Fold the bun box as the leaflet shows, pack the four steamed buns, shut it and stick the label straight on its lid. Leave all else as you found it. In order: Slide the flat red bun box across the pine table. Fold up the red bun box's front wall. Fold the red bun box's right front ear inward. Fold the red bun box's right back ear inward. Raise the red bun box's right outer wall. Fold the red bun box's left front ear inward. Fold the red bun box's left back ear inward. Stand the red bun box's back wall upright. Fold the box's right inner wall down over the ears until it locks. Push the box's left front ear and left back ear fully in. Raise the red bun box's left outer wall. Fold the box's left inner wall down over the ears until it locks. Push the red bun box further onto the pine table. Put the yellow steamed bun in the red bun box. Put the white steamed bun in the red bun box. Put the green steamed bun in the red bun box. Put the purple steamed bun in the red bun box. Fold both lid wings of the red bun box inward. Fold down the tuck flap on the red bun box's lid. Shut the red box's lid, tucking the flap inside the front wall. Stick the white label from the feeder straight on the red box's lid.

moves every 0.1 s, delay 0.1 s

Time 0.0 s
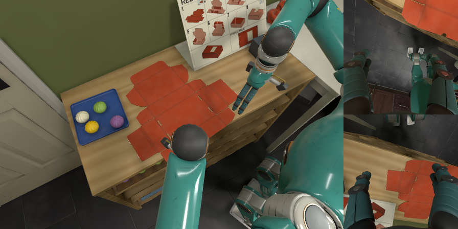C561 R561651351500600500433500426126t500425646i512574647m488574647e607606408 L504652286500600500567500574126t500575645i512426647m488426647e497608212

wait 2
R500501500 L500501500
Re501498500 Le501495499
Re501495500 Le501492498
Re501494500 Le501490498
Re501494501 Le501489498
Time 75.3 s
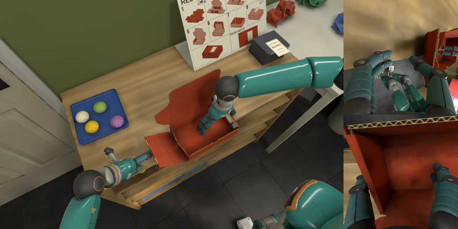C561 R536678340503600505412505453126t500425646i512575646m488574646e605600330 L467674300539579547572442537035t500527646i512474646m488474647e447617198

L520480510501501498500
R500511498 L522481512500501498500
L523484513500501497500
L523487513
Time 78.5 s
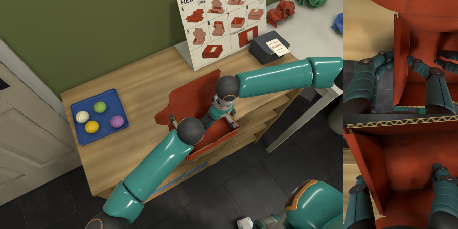C561 R536678340502600504412504453126t500425646i512575647m488574646e606601330 L500678317489597523588499548020t500521645i512484646m488484646e459626246

Ri500494502 Lt500485495m500507497
L495502499
Ri500492503m500497502 L496499499t500484494i500511496m500508497
L496497499t500483493m500509497
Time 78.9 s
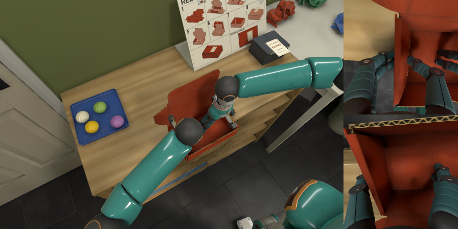C561 R535678339502600505412504453126t500425646i512577646m488576646e605601330 L499678317489597523588499548019t500521645i512484646m488484645e458625245

Ri500491503m500496501 L496497499500499501500t500481493i500513495m500510497
Ri500490504m500495501 Lt500480492i500514494m500511496
Ri500489504 Lt500480492i500515494m500512496
Lt500479491m500513495
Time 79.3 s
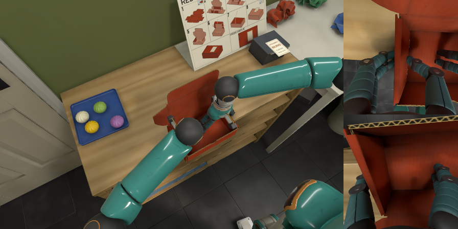C561 R535678339502600505412504453126t500425646i512577646m488575646e605601330 L499677316488597522587500549015t500518644i512485645m488485646e458625245

Ri500488504m500495502 Lt500480491i500517493m500514495
Rm500495502 Lt500481491i500517492m500514494
Ri500488504m500495502 Lt500482492i500518492m500515494
Rm500495502 Li500518492m500515494
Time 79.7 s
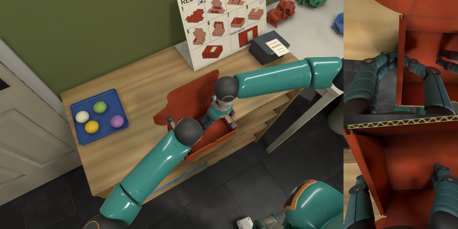C561 R535678339502600505412504453126t500425646i512576646m488575646e605601329 L498677316488597522587500549004t500510642i512489645m488489645e458625245

Ri500487505 Li500517492
Rm500495502 Lt500493497i500508497m500506497
L501498501t500500499i500499500m500499500
Ri500487505m500495502 Lt500502500i500498500m500498500
Ri500486505 Lt500503499i500497499m500497499
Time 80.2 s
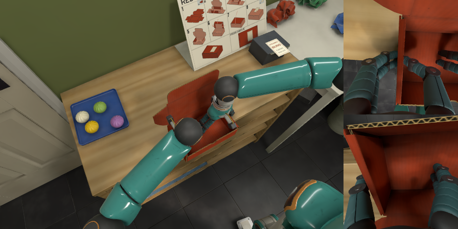C561 R535678339502600505412504453126t500425646i512576646m488574646e605601329 L498677316488597523587500549007t500511643i512487646m488487646e458625245

Lt500503500i500498499m500497499
Lt500502500i500498499
Ri500485505 Lm500499500
L499501500
L499487500t500504501i500498501m500497501
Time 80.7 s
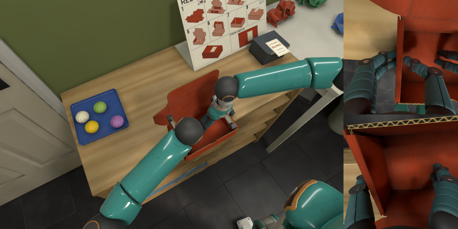C561 R535678339502600505412504453126t500425646i512576646m488574646e605601329 L499676316488597523587500549013t500514643i512484645m488484645e458625245

Ri500484505m500495502 L498469500t500505502i500497501
L496468499501501497500t500506502i500496501m500497501
L495482498503502493500t500504502i500497501m500498501
L493492498504503491500m500498501
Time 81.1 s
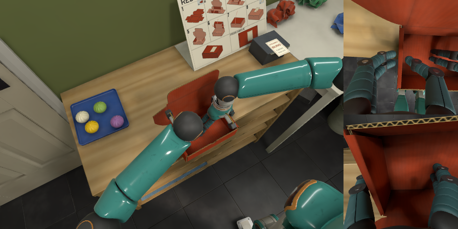C561 R535678339501600504412503453126t500425646i512575646m488574647e605601329 L498667316489597524588498548020t500519644i512482645m488482646e456620245

Ri500484505 L493494499505503491500i500499501
L492493498504502493500t500501500
Ri500484505 L490492496
L491497496
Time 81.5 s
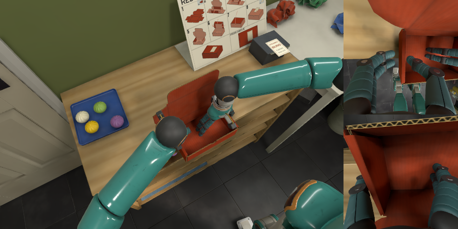C561 R535678339501600504412503453126t500425646i512575646m488573647e605601329 L495663315502595530588484544024t500521645i512480647m488480647e451618236

Ri500483505 L496504499
L499509500
Rm500496502 L500510501
L500510501
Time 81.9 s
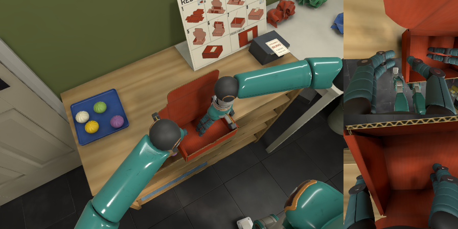C561 R535678339501600504412503453126t500425646i512575646m488573647e605601329 L493664314502595531588484544025t500522645i512479647m488480647e450618234

L500510501
Ri500483505m500497501 L499513500
L498518500
L498518499t500502502
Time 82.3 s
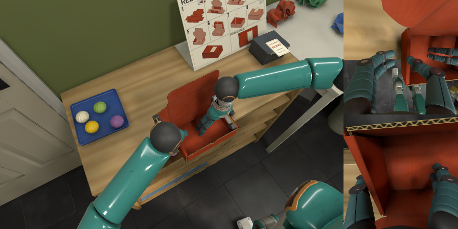C561 R535678339501600505412503453126t500425646i512575646m488573647e605601329 L493666314503595532588482544023t500520644i512479647m488480647e450619233

hold
Ri500482505m500497501 L497516499t500503504
Lt500504504
L497515499
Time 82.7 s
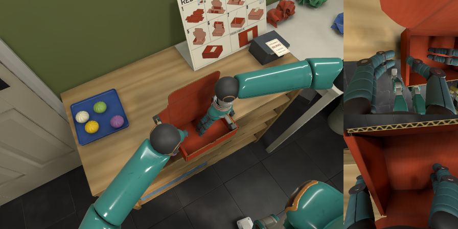C561 R535678339501600505412503454126t500425646i512575646m488574647e605601329 L494666314504594533588481543022t500519643i512479647m488480647e450620232

R503503499 L497504499t500505505
R503495497 L497488499t500508505i500498500m500497500
R501492503506499496500 L487476495t500517503i500489500m500489500
R499493512511498500500i500486504m500499500 L473471489t500519500i500485500m500485500
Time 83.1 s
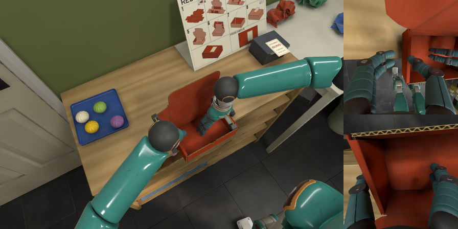C561 R535677338503600505412505453126t500425646i512567649m488572647e605601330 L492663314504595531588482544030t500525648i512478647m488478647e450618233

R495497521512498503500i500494502m500502499 L460479482499500501500t500510498
R490499528511498504500i500510498 L453490479t500502498
R486501533507498502500i500515496 L448497481t500498498e490482461
R483501535503499501500i500513496 L447501483498499501500t500500499i500498500m500498500e493483466
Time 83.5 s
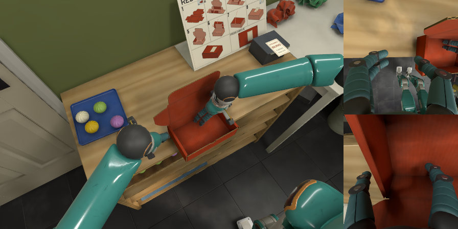C561 R532675349498598521413509452126t500425646i512564650m488573647e605598330 L474655306502595530588484544055t500538646i512465647m488465647e444608221

R482502536i500507497m500501500 L447502485498497502500t500504499i500495500m500495500e496483473
R481501536 L446501487498496503500i500496500
R483502531i500502499 L446502488497496503500
R487503526 L446503490496495503500
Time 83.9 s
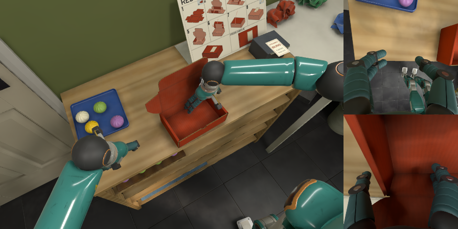C561 R523675364497598522413508452126t500425646i512573647m488574647e594601324 L451655298498596528586487549062t500541645i512461647m488461647e443600208

R494494516 L446502493496495504500
R500482504 L445502494496494504500
R505468497 L445502495496493505500
R508458494t500501500i500498500m500498500e522471518 L446503496496493505500
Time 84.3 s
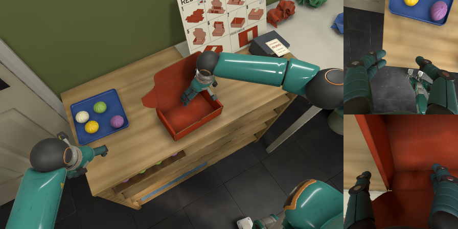C561 R521669369497597522413508452126t500425646i512574647m488574647e586601319 L427656294492597522583494556063t500541645i512461647m488460647e442597207

R512460490t500504501i500497501m500497501e526470518 L462503497497495504500
R518468485t500500499i500499500m500499500 L484502499
R527480479t500503500i500495500m500496500
R533485475t500503499
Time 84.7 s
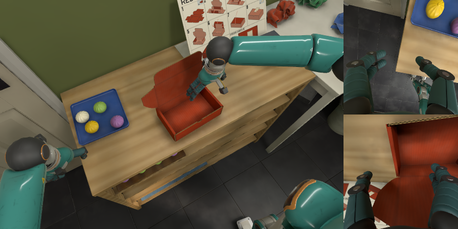C561 R529652362497597523413509452126t500427646i512570647m488571647e602587329 L414657293487597518579500561064t500541645i512461647m488460647e442598210

R526493480t500504500i500496500m500497500
R511499491t500504499i500496499m500497499
Rt500503500i500497500m500497500
R499501500i500499500m500501500
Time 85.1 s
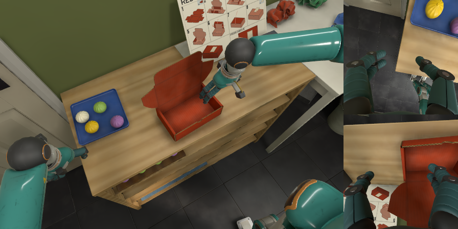C561 R536650357497597523413509452116t500433646i512565647m488566647e611585332 L414657293486597518579500561064t500541645i512461647m488460647e442598210

Rt500511503i500491502m500492502
Rt500501500i500499500m500500499
R500501500t500508501i500493501m500493501
Rt500496499i500503499m500503499 L501501500
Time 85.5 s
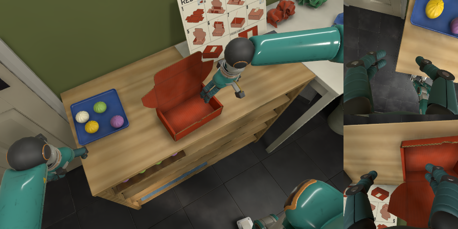C561 R536650357497597523413509452106t500438647i512560648m488563647e610585332 L414657293486597518579500561064t500541645i512461647m488460647e442598210

Rt500496499i500504499m500501499
hold
Rt500498499
hold
B501500498
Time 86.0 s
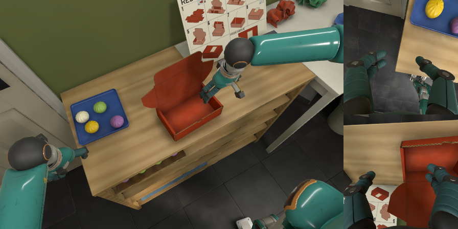C561 R536650357497597522413509452112t500435646i512564647m488564647e610585332 L415657293486597518579500561064t500541645i512461647m488460647e442598210

B505501487
L500501500 B512503469
B520505452
B524506442
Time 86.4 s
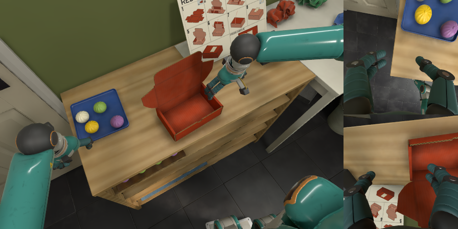C561 R543650362499597523410509458112t500435646i512564647m488564646e613585333 L417656305487597519583500556064t500541645i512461647m488460647e441598218

B524506440
B521506447
B516504460
B509502478
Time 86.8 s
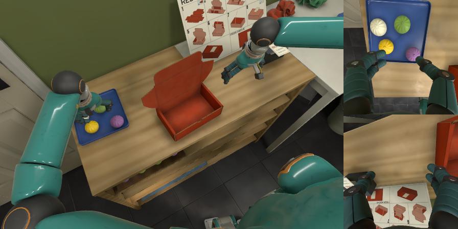C561 R560651376502597522404508473112t500435646i512564647m488564646e626585335 L427657341491597520591500541064t500541645i512461647m488460647e436598251

hold
hold
hold
hold
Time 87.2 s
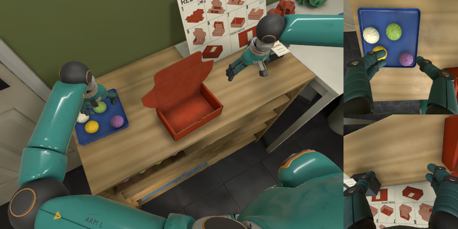C561 R563650377503597522403508475112t500435646i512564647m488564646e629585335 L430657345491597521592500539064t500541645i512461647m488460647e436598258

hold
hold
hold
L497500498500499500500
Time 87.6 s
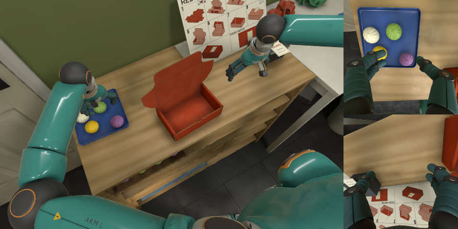C561 R563651378503597522403509475112t500435646i512564647m488564646e629585335 L430657345491597521592500539064t500541645i512461647m488460647e436598258

L484504492500496500500
L469509486500492500500
L462511482500490500500
L464509483500490500500
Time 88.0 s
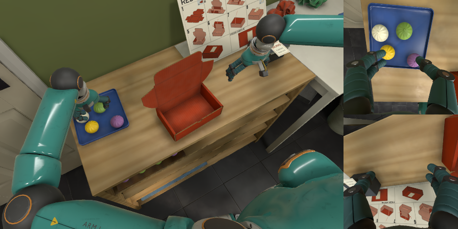C561 R563651378503597522403509475112t500435646i512564647m488564646e629585335 L421659341490598520589500546064t500541645i512461647m488460647e435598255

L478506489501494500500
L492502496
hold
hold
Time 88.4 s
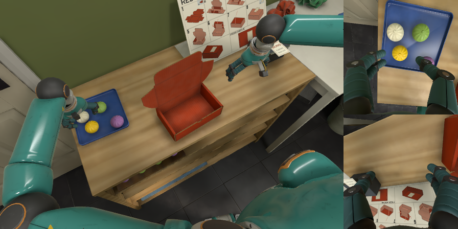C561 R563651378503597522403509475112t500435646i512564647m488564646e629585335 L413662336488597520585499553064t500541645i512461647m488460647e434596252

L499518501
L499535500499500500500
L499538500
L499528501
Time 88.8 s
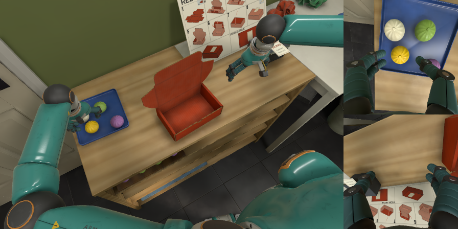C561 R563651378503597522403509475112t500435646i512564647m488564646e629585335 L412673337488598519585500553064t500541645i512461647m488460647e435602253

L500520500
L500514499
L500507499
L500502500
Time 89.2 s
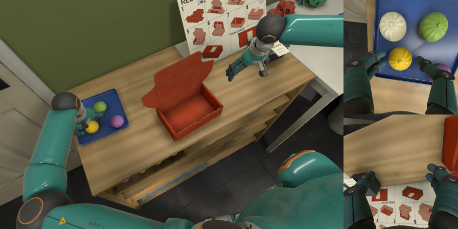C561 R563650378503597522403509475112t500435646i512564647m488564646e629585335 L412679336488598519585500553064t500541645i512461647m488460647e436605254

hold
Lt500495500i500505500m500505500
hold
Lt500495500i500505500m500505500
Lt500495500i500505500m500505500
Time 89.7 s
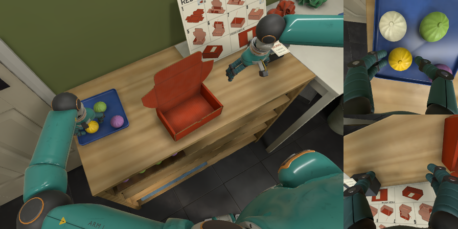C561 R563651378503597522403509475112t500435646i512564647m488564646e629585335 L412679336488598519585500553057t500538645i512464647m488463647e436606254

Lt500495500i500505500m500505500
Lt500495500i500505500m500505500
Lt500495500i500505500m500505500
Lt500501500i500505500m500501500
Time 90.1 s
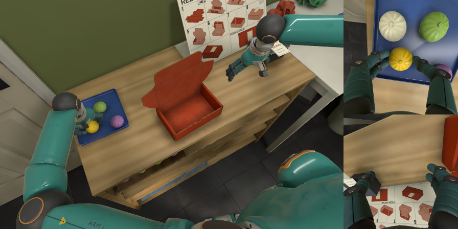C561 R563651378503597522403509475112t500435646i512564647m488564646e629585335 L412679337488598519585500553047t500533645i512469647m488468647e436606254

Lt500501500i500505500
Lt500499500i500501500m500502500
Lt500494499i500501499m500504499
Lt500492499i500502499m500505499
Li500503499
